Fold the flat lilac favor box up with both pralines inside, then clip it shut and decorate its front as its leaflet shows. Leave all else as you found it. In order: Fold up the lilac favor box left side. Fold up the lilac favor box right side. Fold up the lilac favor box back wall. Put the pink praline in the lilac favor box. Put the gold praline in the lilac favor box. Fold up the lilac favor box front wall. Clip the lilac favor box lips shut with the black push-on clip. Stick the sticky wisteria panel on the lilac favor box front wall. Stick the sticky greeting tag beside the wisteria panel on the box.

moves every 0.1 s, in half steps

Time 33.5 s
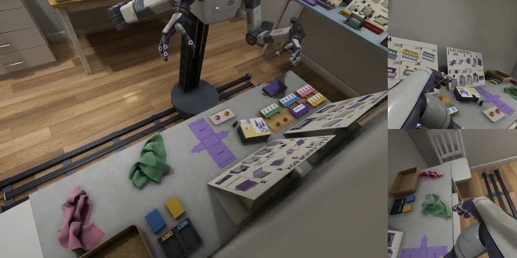C556 R498616412543564436410529469096t515488623i521606624m504606625r487607622l472604602e432617469 L633647464428549451464534587096t515512623i521394624m504394625r487393622l472396602e625678567

hold
B500498500
B500492500
B500483500
B500474500
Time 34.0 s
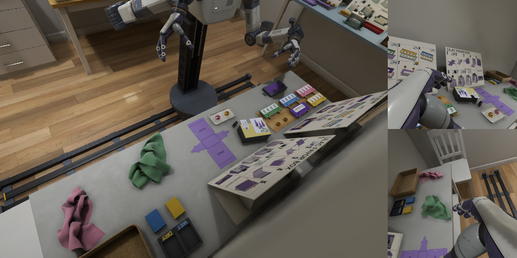C556 R495615410543564436410529469096t515488623i521606624m504606625r487607622l472604602e429617467 L630647461428549451463534587096t515512623i521394624m504394625r487393622l472396602e623678565

B500465500
B501458500
B501451500
B500446500
B500440500
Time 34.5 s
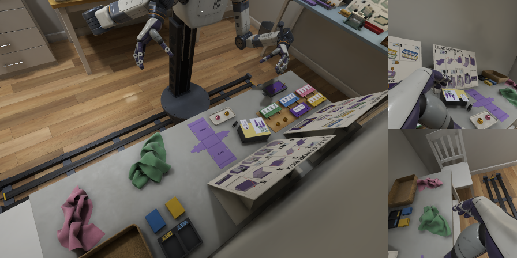C556 R474616395543564436410529469096t515488623i521606624m504606625r487607622l472604602e410617454 L609647447428549451463534587096t515512623i521394624m504394625r487393622l472396602e604678552

B500434501
B501431501
B501429500
B500427500
B500428500
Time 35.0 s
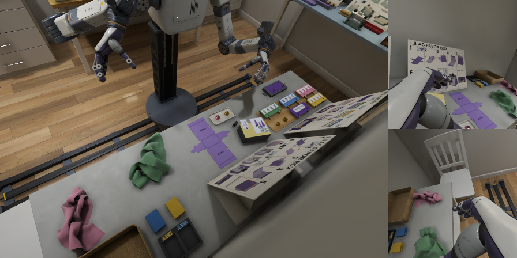C556 R444616374543564436410529469096t515488623i521606624m504606625r487607622l472604602e380617434 L578647426428549451463534587096t515512623i521394624m504394625r487393622l472396602e574678532

B501429500
B501429500
B500431500
B500437500
B500442500
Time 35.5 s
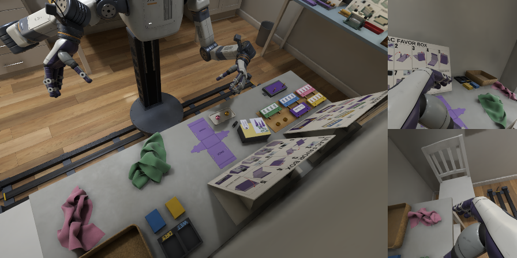C556 R413616354543564436410530469096t515488623i521606624m504606625r487607622l472604602e350617413 L548647406428549451463534587096t515512623i521394624m504394625r487393622l472396602e544678511

B500448501
B501453501
B501460500
B500468500
B500476500
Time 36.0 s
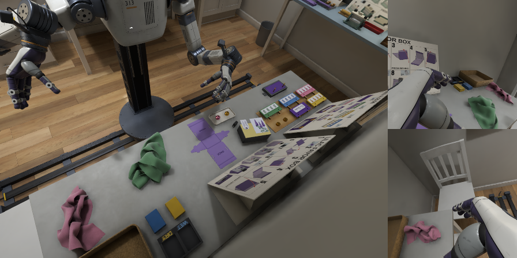C556 R396616341543564436410530468096t515488623i521606624m504606625r487607622l472604602e331617400 L531647393429549451463534587096t515512623i521394624m504394625r487393622l472396602e524678498

B500484500
hold
hold
hold
hold
